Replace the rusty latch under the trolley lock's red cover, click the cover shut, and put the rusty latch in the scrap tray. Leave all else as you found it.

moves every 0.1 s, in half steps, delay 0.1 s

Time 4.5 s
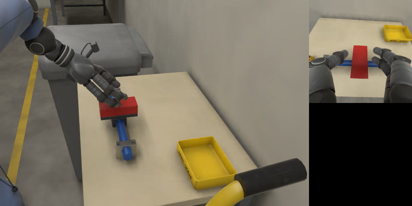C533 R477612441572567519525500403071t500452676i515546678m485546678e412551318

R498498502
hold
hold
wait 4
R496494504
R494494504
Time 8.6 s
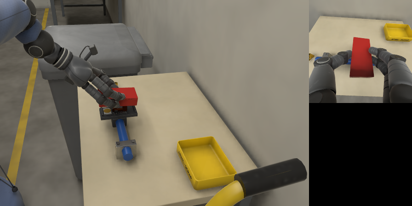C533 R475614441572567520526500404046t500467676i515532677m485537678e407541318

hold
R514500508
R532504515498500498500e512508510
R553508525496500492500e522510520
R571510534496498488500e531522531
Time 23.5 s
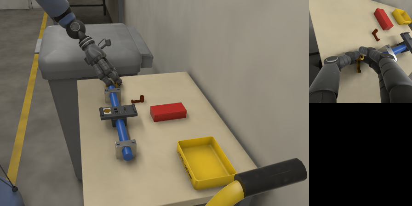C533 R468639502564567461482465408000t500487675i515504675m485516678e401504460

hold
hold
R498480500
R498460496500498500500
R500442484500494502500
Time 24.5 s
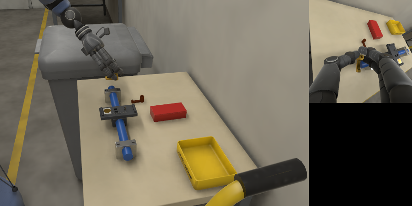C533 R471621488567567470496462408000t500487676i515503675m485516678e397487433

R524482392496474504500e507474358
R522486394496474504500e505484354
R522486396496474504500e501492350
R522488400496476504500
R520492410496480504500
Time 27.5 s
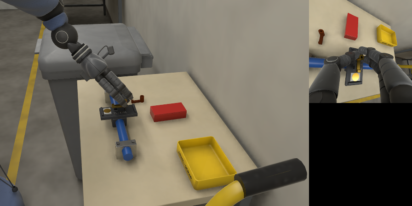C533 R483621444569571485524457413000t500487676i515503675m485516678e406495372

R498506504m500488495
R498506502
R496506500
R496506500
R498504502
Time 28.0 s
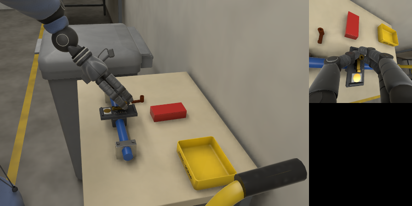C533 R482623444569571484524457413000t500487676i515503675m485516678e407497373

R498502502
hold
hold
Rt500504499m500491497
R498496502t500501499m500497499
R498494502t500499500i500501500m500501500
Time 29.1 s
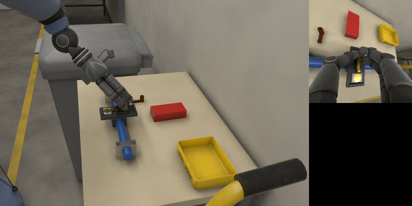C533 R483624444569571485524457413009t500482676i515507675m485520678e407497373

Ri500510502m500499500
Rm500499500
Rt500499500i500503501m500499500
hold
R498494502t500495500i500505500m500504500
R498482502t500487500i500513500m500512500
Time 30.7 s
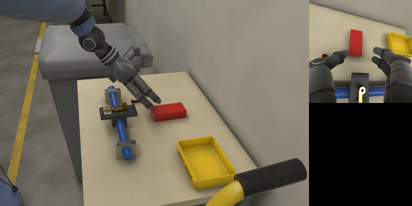C533 R504623452566575505527482405070t500453676i515545678m485545678e414514354

R554520517522496500500e517558464
R538520515516498500500
R524516511510498500500
R510510508
R502502504
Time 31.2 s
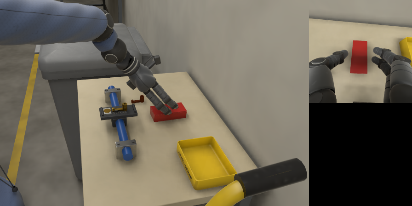C533 R517629456564575519529500404070t500453676i515545678m485545678e418526348

R498500502500500498500
hold
R498498502
hold
hold
R498510504
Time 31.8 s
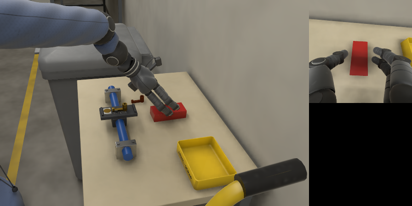C533 R518630457564574519529500404070t500453676i515545678m485545678e419527348

R498522506t500504500i500496500m500496500
R498528504t500505500i500495500m500495500
R498524502t500505500m500495500
R498520502t500505500i500495500m500495500
R498518502t500505500i500495500m500495500
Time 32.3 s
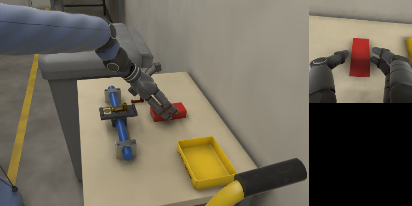C533 R518636457564574519529500404062t500457676i515542678m485541678e421530348

Rt500505500i500495500m500495500
Rt500505500i500495500m500495500
Rt500499500i500495500m500499500
Rt500514497i500490498m500489498
Rt500530490i500479494m500478493
Rt500542483i500470490m500469489
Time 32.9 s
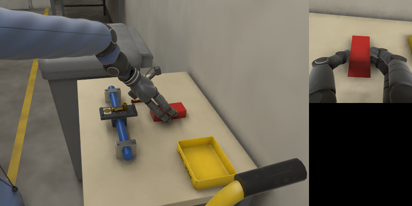C533 R518638457564574519529500404052t500461677i515536678m485536678e422531349

hold
Ri500469490m500468489
hold
R496482500
R494464500
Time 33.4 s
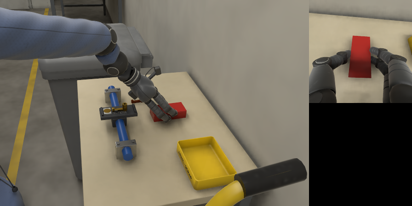C533 R518638457564574519529500404049t500464676i515535678m485536678e422531349

R480444496e480472488
R462432489e470462477
R444426481e463462465
R431428475500502502500e457466457
R421438470500502502500e453470453
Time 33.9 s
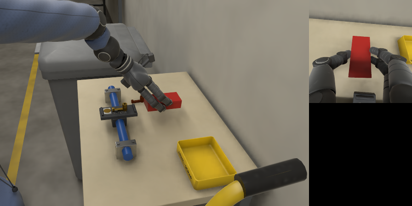C533 R509622454564574519529500404049t500464676i515535678m485536678e412521341

R417444470e451470453
R415450470500502502500e451474453
R415454470e451476453
R421470472e459486457
R430488476500502500500e469494463
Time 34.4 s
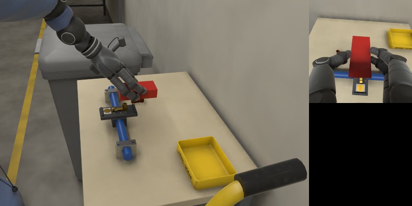C533 R489610446564574519528501404049t500464676i515535678m485536678e401514331

R444512481
R462530487
R478540494
R490540498
R494536500
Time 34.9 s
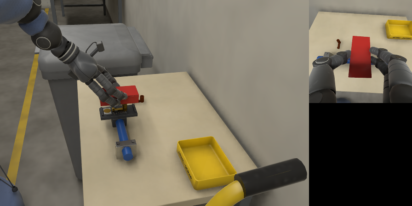C533 R476615441565574519527501404049t500464676i515535678m485536678e398516325

R496528502500500502500
R496514502e506508500
R498502502
hold
hold
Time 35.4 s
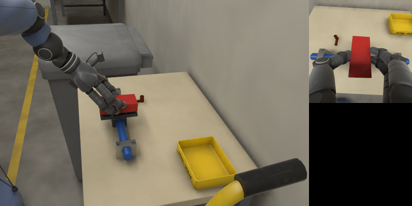C533 R476621441564575519527501404049t500464676i515535678m485536678e399517325

hold
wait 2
R498500504496502494500
R496504506494504490500
R496508506
R498508502
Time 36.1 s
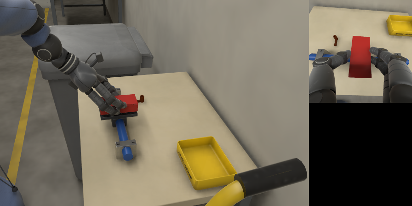C533 R476621441567573517526499403049t500464676i515535678m485536678e401516328

R498512498
R500516500
R500520500
R500526498
R500530498
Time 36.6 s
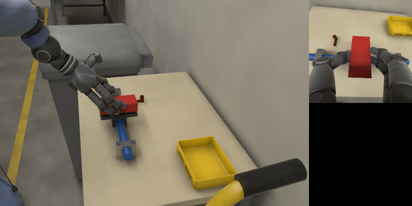C533 R476622441568572516525497403049t500464676i515535677m485535677e402517330

R500534498502502502500
hold
hold
R500530496
R500532496
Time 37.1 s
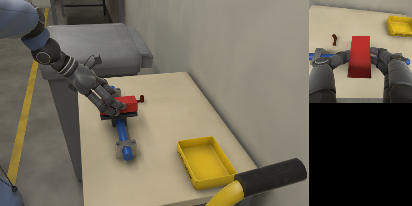C533 R475623442569571515525496403049t500463676i515534677m485536677e403517331

R500536496
R500538496
R500538496
hold
hold
R500526496
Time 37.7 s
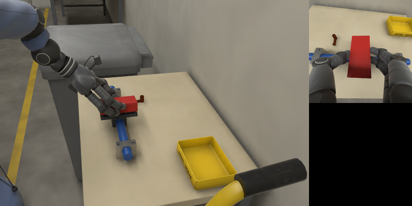C533 R475624442569571515525496403049t500463676i515533677m485536676e404518331

R500514496e496510488
R498504500e494504490
R498496502e496504488
R496492502508500500500e493514474
R496490498512500498500e487526456
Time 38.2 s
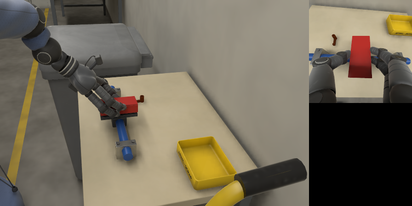C533 R476623441568572516525498403049t500464675i515535677m485537677e402517330

R498488494516498500500e479536442
R498490494516498502500
R498492496512500502500
hold
hold
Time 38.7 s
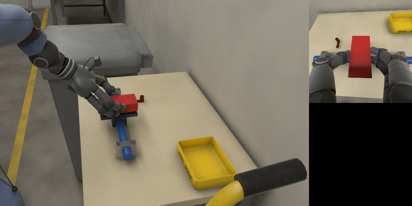C533 R476621440567570525525510404049t500464675i515535677m485537677e398523319

hold
hold
hold
hold
R498500502
hold
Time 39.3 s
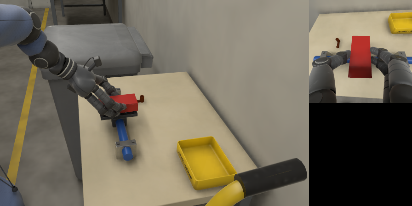C533 R476621440567570525525510404049t500464675i515535677m485537677e398523319

hold
hold
R498498500498500500500
R498498502494500502500
R498500502494500502500
R498504504
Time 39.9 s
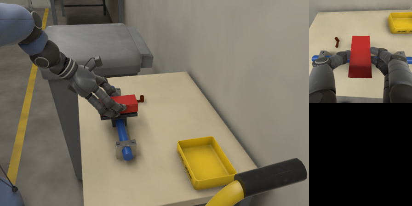C533 R476622440566571523525508403049t500464675i515535677m485537677e398522320

R498506502
R498506500
R498506500
R498508500
R498494502
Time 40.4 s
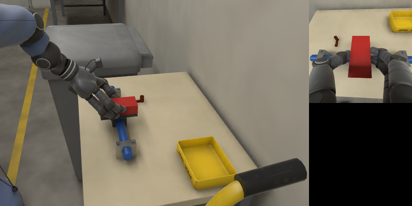C533 R476624440566572523525508403049t500464675i515535677m485536677e400522321

hold
hold
R498496500
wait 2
R498502500
R498506502
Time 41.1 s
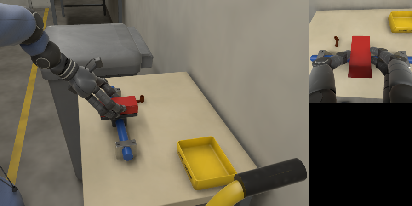C533 R476623440566572523525508403049t500464675i515535677m485536677e400522321

R498508502
R498512502
R498518500
R498522500
R498526500
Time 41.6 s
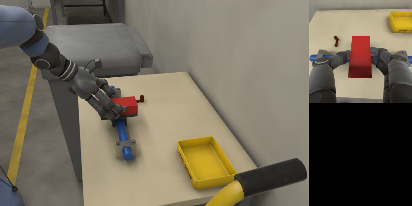C533 R476624440567571523525507403049t500464675i515534677m485536677e400524321

R498528500
hold
R498528500
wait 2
R498520500
R498512500t500531490i500477494m500475494
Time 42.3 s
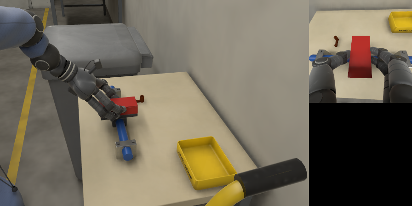C533 R476624441567571523525507403049t500464675i515534677m485536677e401524321

R498504500t500511498i500492499m500491499
R498500500t500499500i500501500m500501500
Rt500498500i500502500m500502500
R498500502t500498500i500503500m500503500
Rt500497500i500504500m500504500
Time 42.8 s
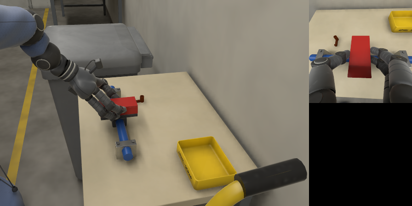C533 R476624440566571522525507403055t500460676i515536678m485538677e400524321

Rt500495500i500506500m500505500
Rt500495500
R496494502t500497501
R498480502i500502501e492490498
R498460502498500500500t500504501i500496501m500496501
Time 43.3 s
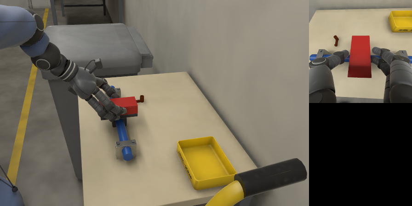C533 R476624440566572522525507403065t500455676i515542678m485543677e400524321

R500436508494500500500t500512500i500488500m500489500
R502426516492498500500t500512500i500488500m500488500
R507434530488498500500t500512500i500487500m500488500e495452542
R513456544486498498500t500512500i500488500m500488500e513452566
R523486561482496498500t500501500i500499500m500500501e534460591
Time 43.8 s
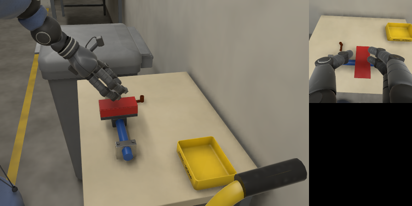C533 R478608446566573518527499404034t500471677i515527678m485528678e398510331

R528514573480496498500t500511497i500492498m500492498e550472611
R530538585478496498500t500504500i500496500m500497500e561484631
R530552589476494497500i500496500m500495500e563494641
R530558587476494495500t500501500i500498500m500498500e559504645
R530558583476494495500t500516494i500487496m500487496e553514641
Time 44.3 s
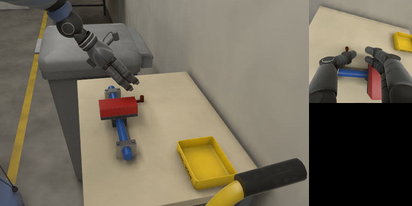C533 R486617465567574507531481407023t500477676i515522678m485523678e410505360

R526552573480496498500t500500501i500500501m500499500e543520623
R521546558484496498500t500496502i500503501m500501501
R513538540
R507528526496498498500
R502514514i500501500
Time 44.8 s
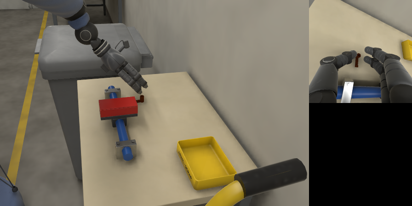C533 R492630480568574498533467412021t500478677i515521678m485521678e420509390

R498504508
hold
R498498500
hold
hold
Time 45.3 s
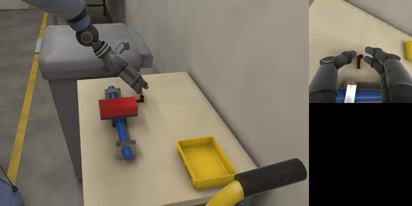C533 R492632482568573498534467412022t500477677i515522678m485521678e421510392

hold
R502508498500496500500
R504518492502490500500
R506522490502490498500
R506520492500492498500t500505500i500496500m500496500
R506518496500494500500i500495500
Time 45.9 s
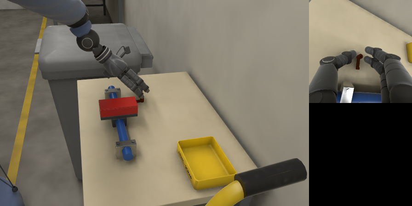C533 R494635480568573502538467414022t500477677i515522678m485521678e423513388

R504514498t500506500i500495500m500495500
R500508498t500506500i500495500m500495500
Rt500505500i500495500m500496500
Rt500501500i500495500m500500501
Ri500495500m500500499
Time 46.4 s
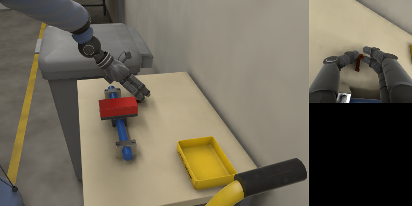C533 R495639479568573504540467415009t500484677i515515678m485516678e424516385

Rt500499499i500495500m500500499
Ri500495500
Rt500505498i500498499m500496499
Rt500509497i500497498m500493498
Rt500511496i500496497m500491497
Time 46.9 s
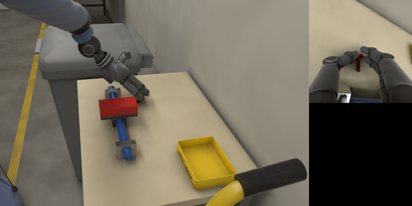C533 R495639479568573504540467415006t500484676i515508678m485517678e424516385

Rm500491497
Rm500490497
Rt500507498
R500496502t500506498m500489496
hold
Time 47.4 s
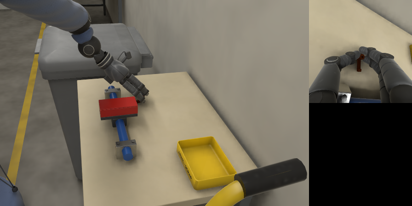C533 R495639479568573504540467415000t500488675i515505675m485517679e424516385

R498496502
R498496502
hold
hold
R498482500
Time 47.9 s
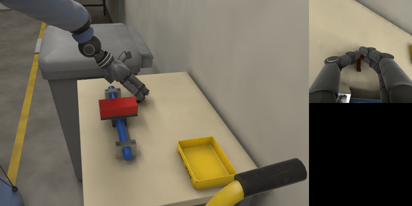C533 R495639479568573504540467415000t500488676i515505675m485517678e424516385

R502468494
R513460476e485484472
R527462455498500500500
R541468433
R552476417498500502500
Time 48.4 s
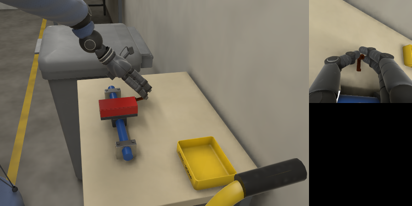C533 R499631472568573504540467415000t500488676i515505675m485517678e420512375

R554482409496500502500e500544404
R554486409e502550406
R556488409496502500500e494536420
R554486411496500500500e487522434
R552486411496500502500e485520440
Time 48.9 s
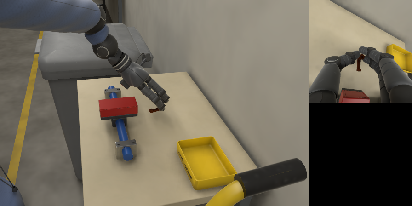C533 R515627447567574502541465416000t500488676i515505675m485517678e417520352

R554486409e483518444
R556488409496500500500e485520448
R556486409496500500500e487522452
R556486409496500500500e489520458
R554488409496502500500i500499500m500488496
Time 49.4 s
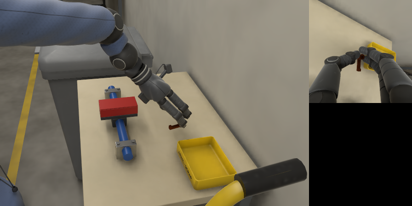C533 R529625425566575500541463417000t500488676i515505675m485517678e414523341

R554488411496500500500e495538456
R552490415498500502500e499552454
R546494423498500500500e501542466
R535498439
R525500459
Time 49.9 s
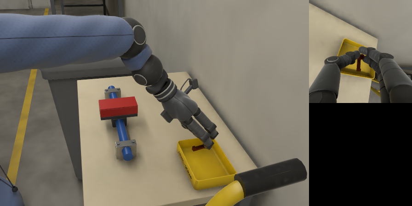C533 R544624401565576498542462418000t500488676i515504675m485517679e411531330

R515504474
R506502488
R500500496
hold
hold
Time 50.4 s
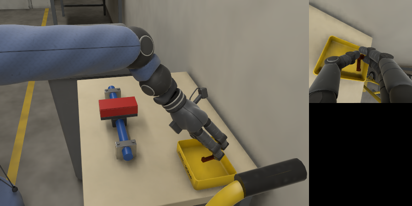C533 R549625394565576498542461418000t500488676i515504675m485517679e411534327

hold
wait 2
R496512504498502500500
R494530506m500487495
R492540508
R492538506
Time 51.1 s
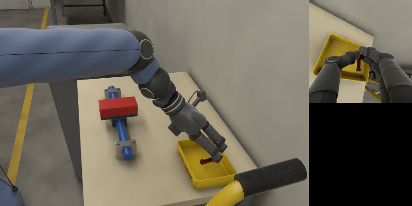C533 R548628394565576496541461418000t500488676i515504675m485517679e412535328

R494530504
R494522502
R496516502
R498510502t500504499m500491497
R498504502t500501500m500497499
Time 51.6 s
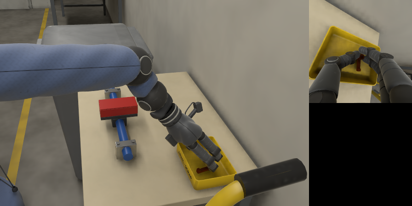C533 R547637395565576496541461418000t500488676i515504675m485516678e413539327

R498496502t500499500i500501500m500501500
Rt500498499i500503500m500502500
R498494502t500497499i500504500m500503499
R498494502t500496500i500505501m500504500
R498492502t500494501i500512502m500506500
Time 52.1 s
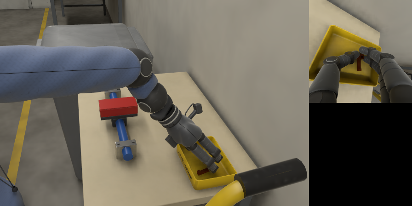C533 R547638395565576496541461418005t500485676i515506675m485519679e414539327

Rt500495501i500512502m500502500
Rm500499500
Rt500498500i500505501
hold
hold
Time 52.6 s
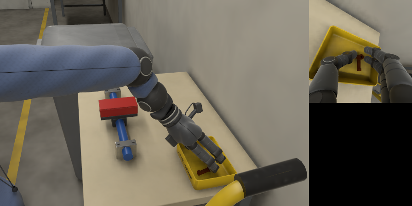C533 R547637395565576496541461418019t500479677i515519678m485521678e414539327

R498478502i500501500
R496460502t500496500i500505500m500503499
R494440502t500488500i500513500m500512499e490476502
R490430502t500488500
R478426504m500509500
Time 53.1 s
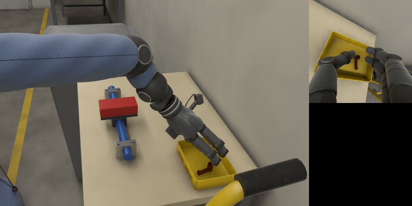C533 R546626395566575496541461418038t500469677i515529678m485529678e411534327

R466432503
R456440503
R452450505
R462462505
R474478503
